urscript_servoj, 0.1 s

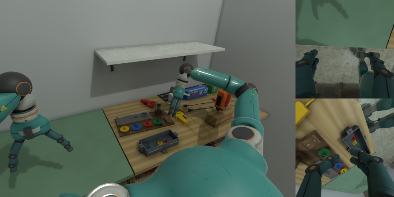R joints 112 86 -56 107 -61 90 85, 481 -212 146, -6 34 -94, -83 50 24, 25, tips 0 -22 146, 12 21 147, -12 21 147. L joints 155 112 -86 121 -60 112 -43, 361 361 221, 0 0 -100, 0 -100 0, 126, tips 0 75 145, 12 -74 147, -12 -74 147. Torso joints 292. Base. Camera -94 239 617, 78 -41 -48, -46 -89 2
servoj([1.9554, 1.5056, -0.9801, 1.8630, -1.0578, 1.5726, 1.4819]) # right
rq_move(204) # right
set_thumb([0.000, -0.022, 0.146]) # right
set_index([0.012, 0.021, 0.147]) # right
set_middle([-0.012, 0.021, 0.147]) # right
servoj([2.7091, 1.9494, -1.5055, 2.1092, -1.0406, 1.9598, -0.7580]) # left
rq_move(0) # left
set_thumb([0.000, 0.075, 0.145]) # left
set_index([0.012, -0.074, 0.147]) # left
set_middle([-0.012, -0.074, 0.147]) # left
set_torso([0.292])
set_base([0.000, 0.000, 0.0000])

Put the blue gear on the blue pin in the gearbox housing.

servoj([2.0782, 1.4275, -1.1447, 1.8655, -1.1058, 1.5443, 1.3829]) # right
rq_move(203) # right
servoj([2.7071, 1.9508, -1.5071, 2.1115, -1.0414, 1.9570, -0.7585]) # left
